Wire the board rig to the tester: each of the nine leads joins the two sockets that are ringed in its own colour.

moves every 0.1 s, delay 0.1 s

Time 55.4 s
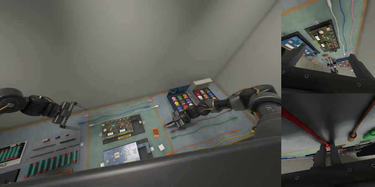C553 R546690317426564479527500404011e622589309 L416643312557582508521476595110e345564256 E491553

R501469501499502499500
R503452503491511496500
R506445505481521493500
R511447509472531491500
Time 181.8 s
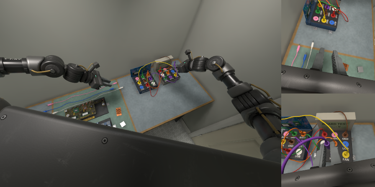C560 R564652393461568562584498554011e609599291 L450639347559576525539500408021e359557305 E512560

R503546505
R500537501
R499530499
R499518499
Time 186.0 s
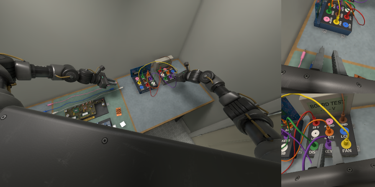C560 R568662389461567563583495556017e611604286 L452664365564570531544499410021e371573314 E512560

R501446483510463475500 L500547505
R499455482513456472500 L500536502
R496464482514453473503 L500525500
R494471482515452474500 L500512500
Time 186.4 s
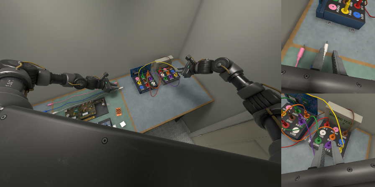C560 R568644382455573552536462585017e621588289 L453679367565569532545500411021e378582317 E512560

R491475481516451476500
R490479480517451477500
R488482479517450480500
R486485478517450482500
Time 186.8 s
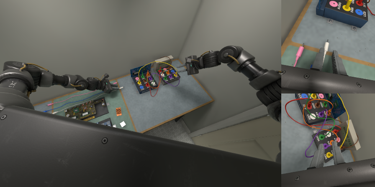C560 R564636375449578537466443575020e624576293 L453680367564569532545500411021e378583317 E512560

R485487478519449484500
R484489477520449486500
R484490476520449489500
R482491474520449491500e497477508
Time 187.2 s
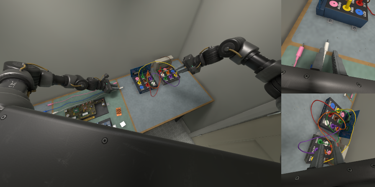C560 R558631366445581521421441518020e623567296 L453680367564569532545500411021e378583317 E512560

R483493474520449493500
R483494473521448495500
R483495473522448497500
R483497472522449500500
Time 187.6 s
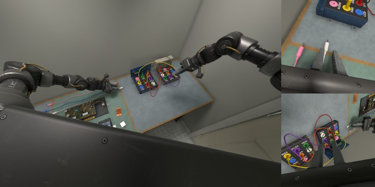C560 R552629356442581505429452449020e622560299 L453681367564569532545500411021e378583317 E512560

R484498472522449502500
R485500471523448504500
R486501472523449506500
R487503473523449509500
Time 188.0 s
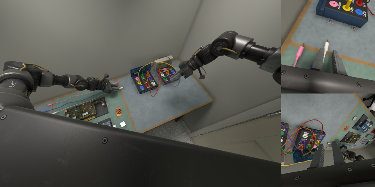C560 R546629345441580489482474405020e619555301 L453681367564569532545500411021e378583317 E512560

R489507475521454510500
R491513478518461509500
R494514484512473507500
R497509492506486504500
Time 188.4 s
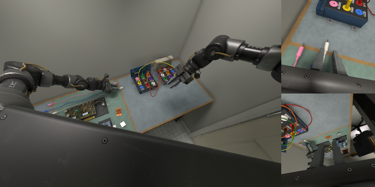C560 R542633336441577476536498407020e616554303 L453681367564569532545500411021e378583317 E512560

hold
R500500500
hold
L500501501
L504506504500501500500
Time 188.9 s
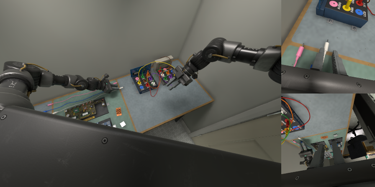C560 R542634336441577475539500408020e616555304 L453681367564569532545500411021e378583317 E512560

L508511508500502500500
L512515509
L512516508
L509514505
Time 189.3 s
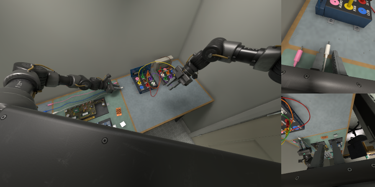C560 R542634336441577475539500408020e616555303 L456686370565569531543500410021e384588319 E512560

L505510502
hold
hold
hold
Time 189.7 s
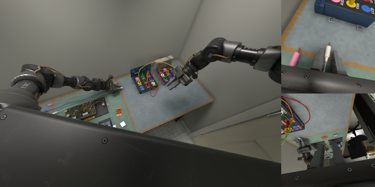C560 R542634336441577475539500408020e616555304 L458688371565569531543500410021e386590320 E512560

L501502500500500500479
hold
hold
hold
L500502501
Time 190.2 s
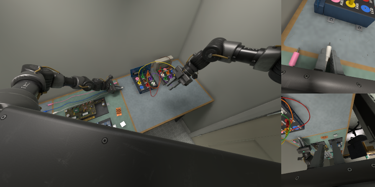C560 R542634336441577475539500408020e616555304 L458688371565569531543500410012e386590320 E512560

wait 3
L501487502
L502471502
L506453504497497499500
L513446505494494497500
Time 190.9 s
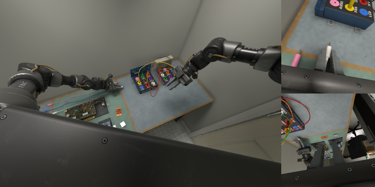C560 R542634336441577475539500408020e616555303 L458681371565569532544500410012e382583319 E512560

L524443510490490495500
L535446515486486493500
L546453520482482492500e519481521
L552460522481480492500e529486525
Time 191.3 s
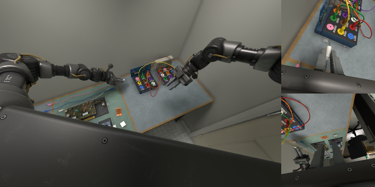C560 R542634336441577475539500408020e616555304 L468660375565569531556483419012e383574325 E512560

L557465524480479491500e538492527
L558469525480479491500e543495526
L560473525479478490500e548497525
L561475526478476490500
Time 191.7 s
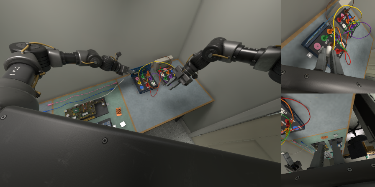C560 R542634336441577475539500408020e616555303 L490647385565570530572457445012e399571334 E512560

L562478526477474490500
L562479526476473489500
L562481526474471488500
L561483524471468487500
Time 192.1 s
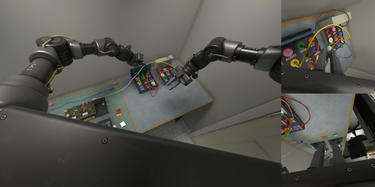C560 R542633336441577475539500408020e616554303 L513638395565570530576436488012e422572341 E512560

L557485520468465486500
L549488513468464485500
L538492505467463485500
L528496497467463485500
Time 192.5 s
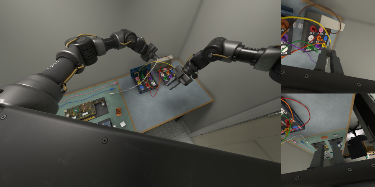C560 R541634336441577475539500408020e616554303 L534633402564571530554431548012e444574341 E512560

L515500488467462485500
L502505481467463485500
L488512472467463484500
L476519465467464484500
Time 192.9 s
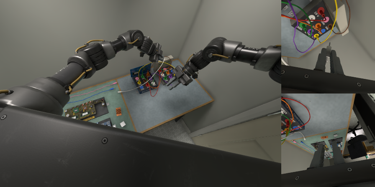C560 R541633336441577475539500408020e616554303 L539634397563572530507456590012e444584338 E512560

L467529461470467486500e457547478
L465538462475472489500e458545474
L470548469483481493500e467540473
L478554478491490496500e478535474
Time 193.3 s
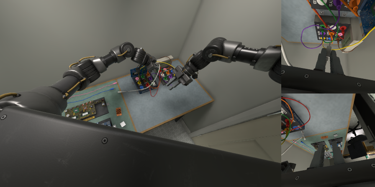C560 R542634336441577475539500408020e616555304 L528646383563572530463494593012e429601329 E512560

L488550489497496498500e490525480
L494543495499499499500
L497535498
L499528499
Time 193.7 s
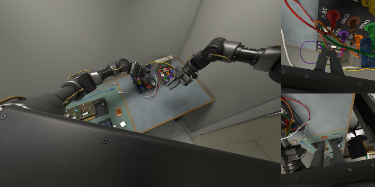C560 R542634336441577475539500408020e616555303 L523664378563572529458500591012e427609323 E512560

L500517500
hold
hold
hold
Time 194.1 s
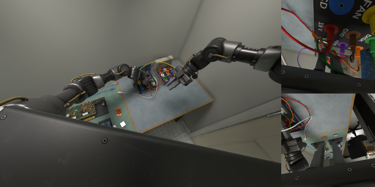C560 R542634336441577475539500408020e616555303 L523670378563572530458500591012e428611322 E512560

hold
L501502499
L502504499
L505504498
L507502498
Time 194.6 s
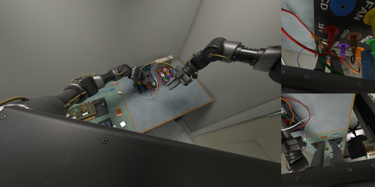C560 R542634336441577475539500408020e616555303 L524672378563572530458500591012e429611321 E512560

L507500498
L504500499
L502501499
L500503500
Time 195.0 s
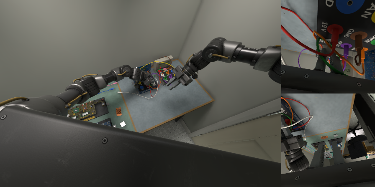C560 R542634336441577475539500408020e616555304 L525672377563572530458500591012e431611321 E512560

L500505500
L500506500
L500507500
hold
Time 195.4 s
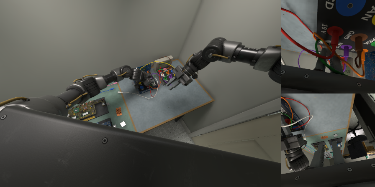C560 R542634336441577475539500408020e616555304 L526673378563571530458500591012e432612321 E512560

hold
L500505500
L500507500
L500508500
L500507500
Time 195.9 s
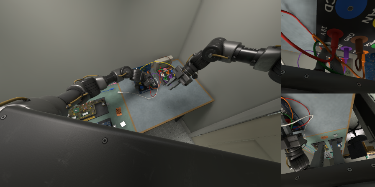C560 R542634336441577475539500408020e616555304 L526674378564571530458500591012e432612321 E512560

hold
hold
L500504500
L500502500
hold
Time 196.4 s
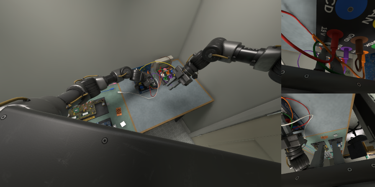C560 R542634336441577475539500408020e616555304 L526674378564571530458500591012e432612321 E512560

hold
hold
L500505500
L500509500
L500512500
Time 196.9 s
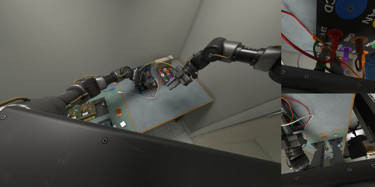C560 R542634336441577475539500408020e616555304 L526674378564571530458500591012e432612321 E512560

L500514500
L500514500
L500513500
L499507500
